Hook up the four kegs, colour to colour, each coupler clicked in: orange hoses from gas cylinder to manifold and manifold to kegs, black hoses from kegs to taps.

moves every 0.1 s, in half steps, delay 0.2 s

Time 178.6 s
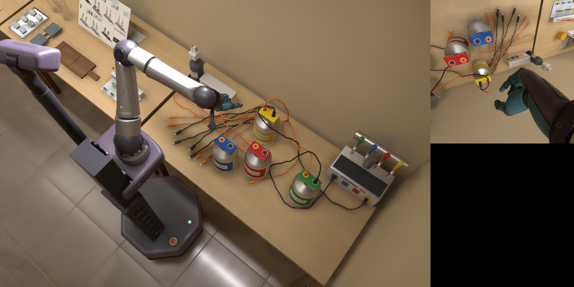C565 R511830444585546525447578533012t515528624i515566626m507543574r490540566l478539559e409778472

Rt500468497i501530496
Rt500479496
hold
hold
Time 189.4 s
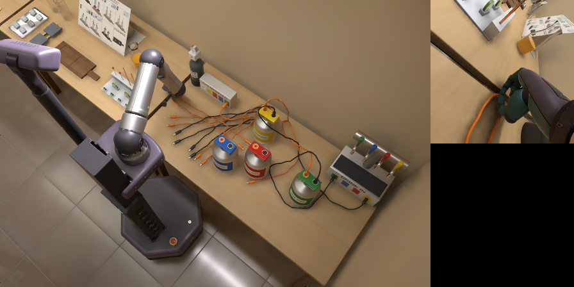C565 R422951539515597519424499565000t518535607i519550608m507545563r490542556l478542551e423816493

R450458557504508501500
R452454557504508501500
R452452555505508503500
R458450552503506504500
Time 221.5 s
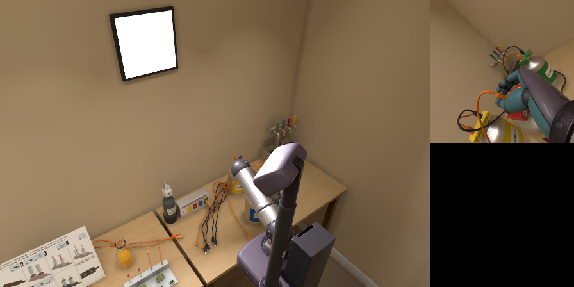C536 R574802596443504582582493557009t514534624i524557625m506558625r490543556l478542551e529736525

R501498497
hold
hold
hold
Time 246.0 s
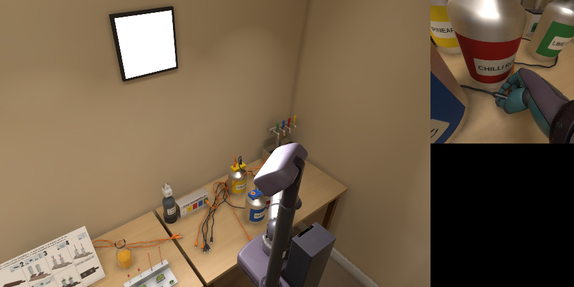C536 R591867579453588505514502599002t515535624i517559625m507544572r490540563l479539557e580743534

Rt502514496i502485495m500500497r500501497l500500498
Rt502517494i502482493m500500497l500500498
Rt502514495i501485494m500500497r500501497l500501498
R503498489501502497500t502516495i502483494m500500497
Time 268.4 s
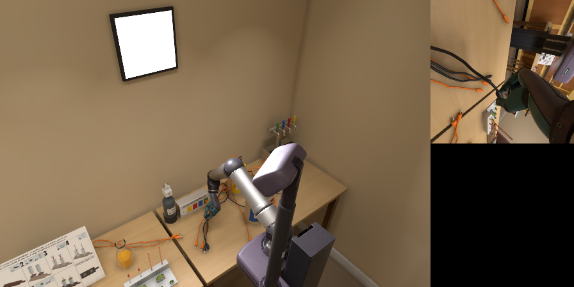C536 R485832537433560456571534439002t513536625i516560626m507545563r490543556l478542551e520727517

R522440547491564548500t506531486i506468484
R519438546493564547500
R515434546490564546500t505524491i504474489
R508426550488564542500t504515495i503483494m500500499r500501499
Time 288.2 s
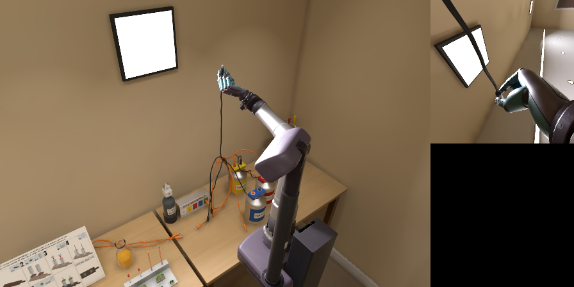C536 R506628569468423555413501451002t515535625i516559626m507545563r490544555l478542550e572659467

R504484498e501486502
R504484498e501486502
R504484498e501486502
R501482497e500484500
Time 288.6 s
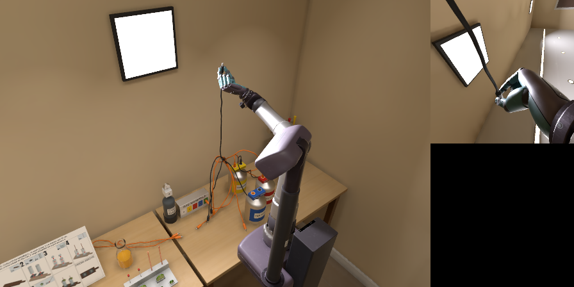C536 R506625569468423555413501451002t515535625i516559626m507545563r490544555l478542550e572657467

R501482497e498484501
R501482497e498484501
R503482496e500486500
R503482496t503531485e501486502
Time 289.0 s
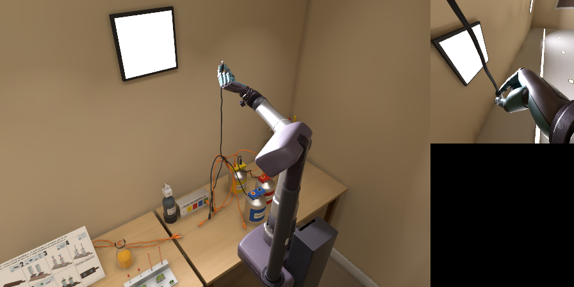C536 R506623569468423555413501451002t515535625i516559626m507545563r490544555l478542550e572654467

R503482496e501486502
R503482496e501484502
R502482499e501484502
R502482499e501486502
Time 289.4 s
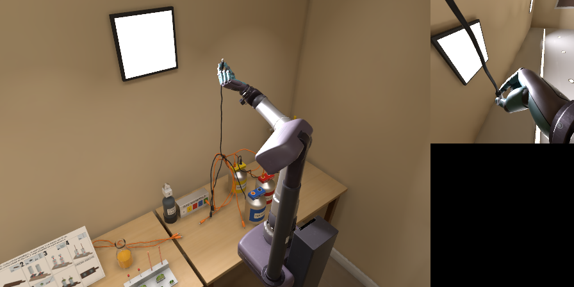C536 R506621569468423555413501451002t514535625i516559626m507545563r490544555l478542550e572652467

R501482497e498486501
R503482496e500486500
R503482496e500484500
R503482496e500484500
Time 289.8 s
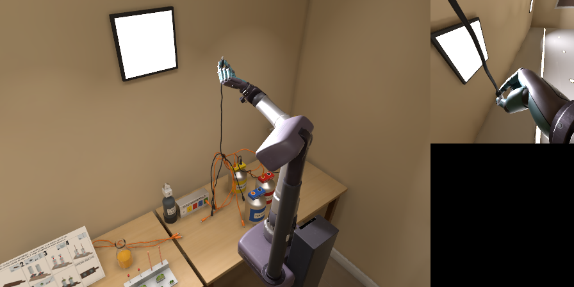C536 R506618569468423555413501451002t514535624i516559626m507545563r490544555l478542550e572649467

R504484498e501486502
R504484498e501486502
R504484498e501486502
R503482496e500486500
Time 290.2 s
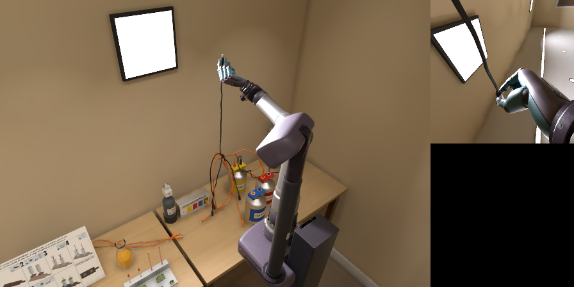C536 R506615569468423555413501451002t513536624i516559626m507545563r490544555l478542550e572647467

R503482496e500486500
R501482497e500486500
R501482497t506531486i506468484e498486501
R501484497e498486501
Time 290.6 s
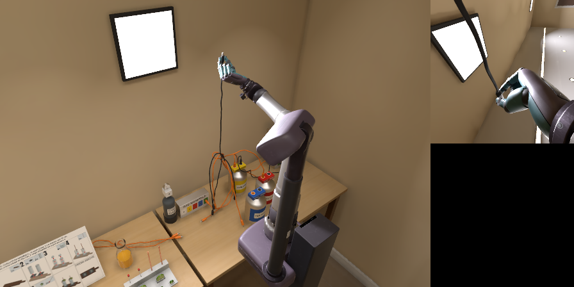C536 R506613569468423555413501451002t513536624i516559626m507545563r490544555l478542550e572644467

R503484496e500486500
R503484496e500486500
R503484496e500486500
R504484498e501488502
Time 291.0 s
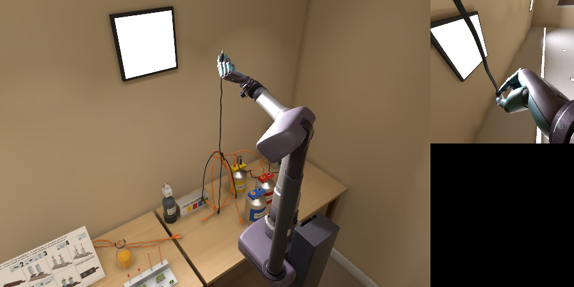C536 R506611569468423555413501451002t514535624i516559626m507545563r490544555l478542550e572642467

R504484498e501488502
R504484498e501488502
R503484496e500488500
R503486496e500488500
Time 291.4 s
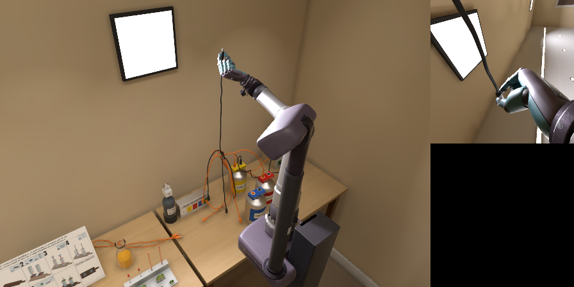C536 R506609569468423555413501451002t514535624i516559626m507545563r490544555l478542550e572640467

R503486496e500488500
R503486496e500488500
R503486496e500488500
R503486496e500488500
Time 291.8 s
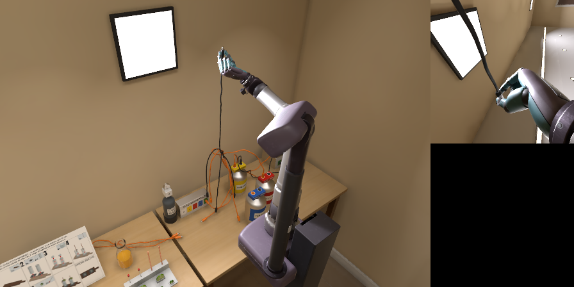C536 R506607569468423555413501451002t514535624i516559626m507545563r490544555l478542550e572638467

R501486497e501490502
R501486497e501490502
R502486499e501490502
R504488498e500490500
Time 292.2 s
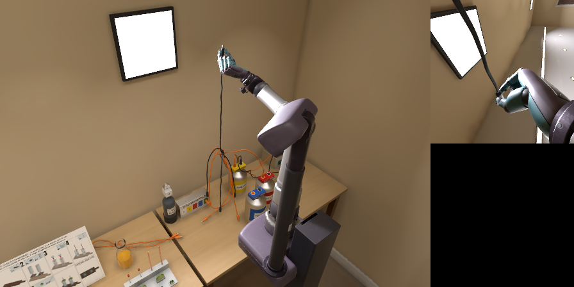C536 R506605569468423555413501451002t514535624i516559626m507545563r490544555l478542550e572636467

R503488496e500490500
R503488496e500492500
R503488496e500492500
R503488496e500492500
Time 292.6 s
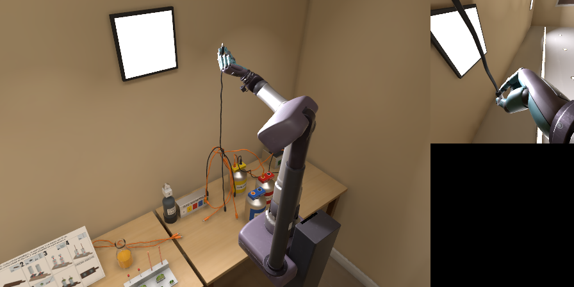C536 R506603569468423555413501451002t514535624i516559626m507545563r490544555l478542550e572634467

R501490497e500492500
R501490497e501492502
R501490497e501492502
R504490498e501494502
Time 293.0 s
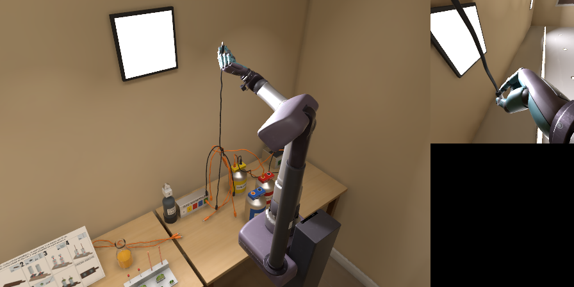C536 R506602569468423555413501451002t514535624i516559626m507545563r490544555l478542550e572634467

R504490498e500494500
Re498494501
R503490496
hold
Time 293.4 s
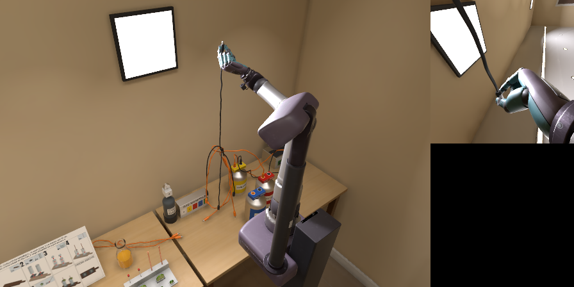C536 R506601569468423555413501451002t514535624i516559626m507545563r490544555l478542550e572632467

R503492496
R503492496
Re501494502
R501492497
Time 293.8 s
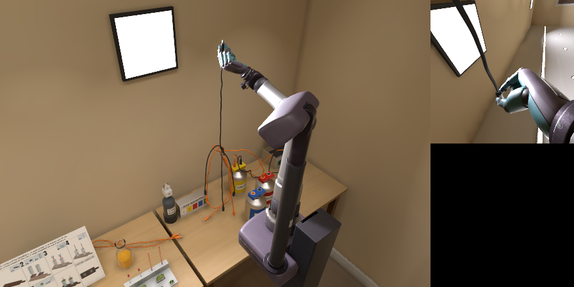C536 R506600569468423555413501451002t514535624i516559626m507545563r490544555l478542550e572632467

hold
hold
R504496498
R504494498t507531486
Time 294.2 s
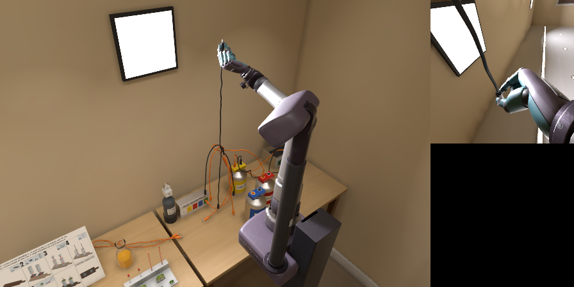C536 R506599569468423555413501451002t514535624i516559626m507545563r490544555l478542550e572631467

hold
hold
R503496496
hold
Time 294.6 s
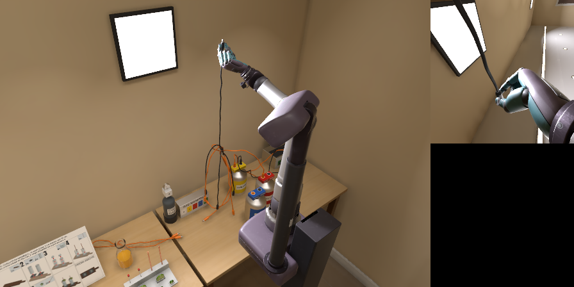C536 R506599569468423555413501451002t515535624i516559626m507545563r490544555l478542550e572631467

hold
Rt503531486
hold
hold
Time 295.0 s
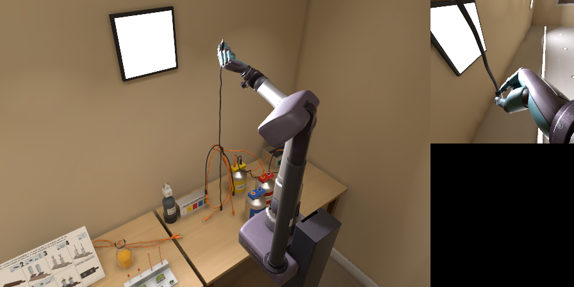C536 R506599569468423555413501451002t517535625i516559626m507545563r490544555l478542550e572631467

hold
hold
hold
hold
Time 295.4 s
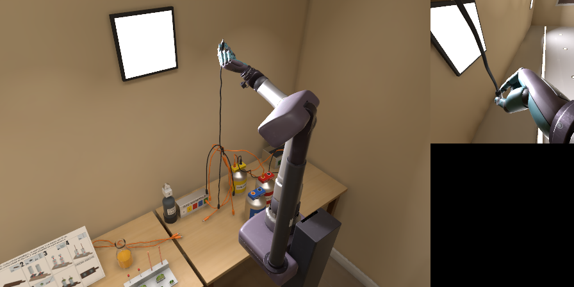C536 R506599569468423555413501451002t516535625i516559626m507545563r490544555l478542550e572631467

hold
hold
Rt502531486
hold
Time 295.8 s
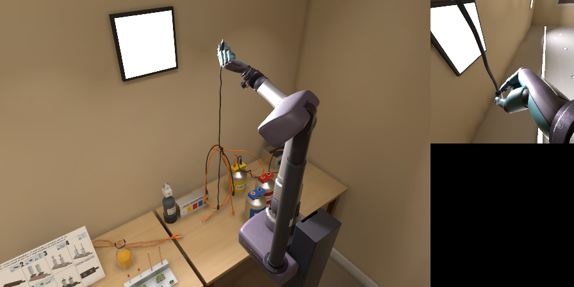C536 R506599569468423555413501451002t516535625i516559626m507545563r490544555l478542550e572631467

hold
hold
hold
hold
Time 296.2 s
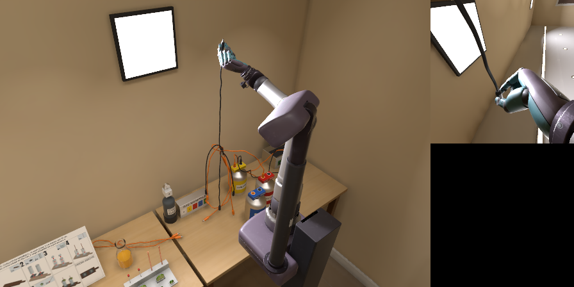C536 R506599569468423555413501451002t516535624i516559626m507545563r490544555l478542550e572631467

hold
hold
hold
hold
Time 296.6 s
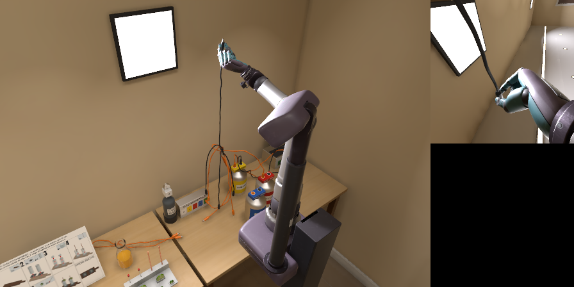C536 R506599569468423555413501451002t515535624i516559626m507545563r490544555l478542550e572631467

hold
hold
hold
hold
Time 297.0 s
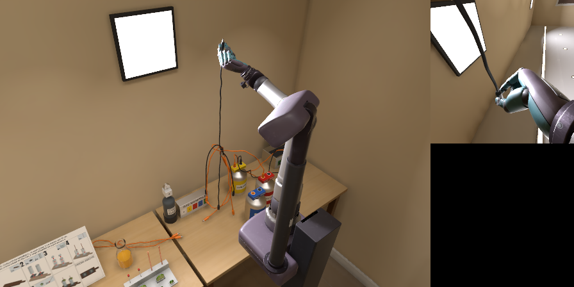C536 R506599569468423555413501451002t515535624i516559626m507545563r490544555l478542550e572631467

hold
hold
hold
hold
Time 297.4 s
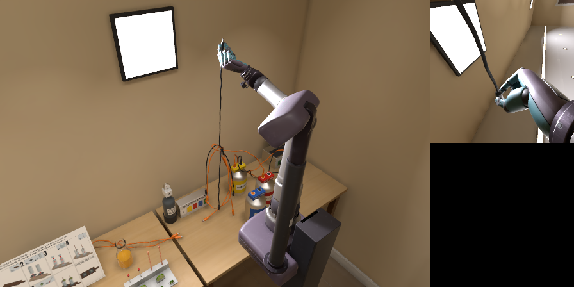C536 R506599569468423555413501451002t515535624i516559626m507545563r490544555l478542550e572631467

hold
hold
hold
Rt502531487
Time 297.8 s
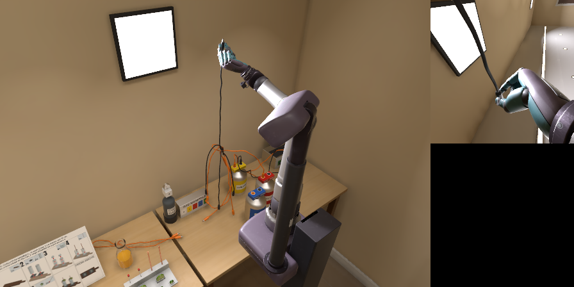C536 R506599569468423555413501451002t515535624i516559626m507545563r490544555l478542550e572631467

hold
hold
hold
hold
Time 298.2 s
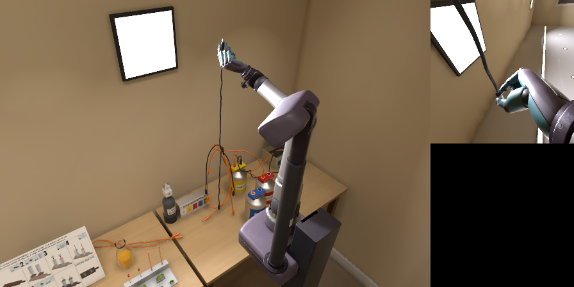C536 R506599569468423555413501451002t513535625i516559626m507545563r490544555l478542550e572631467

Rt506531486
hold
hold
hold
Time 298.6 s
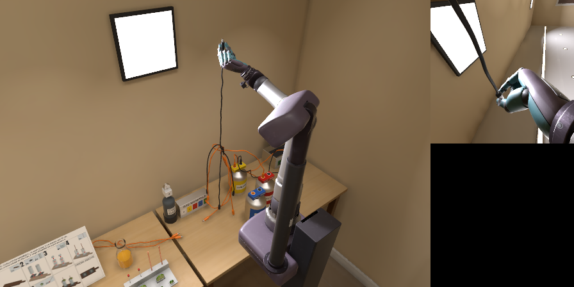C536 R506599569468423555413501451002t511535625i516559626m507545563r490544555l478542550e572631467

hold
hold
Rt508531486
hold
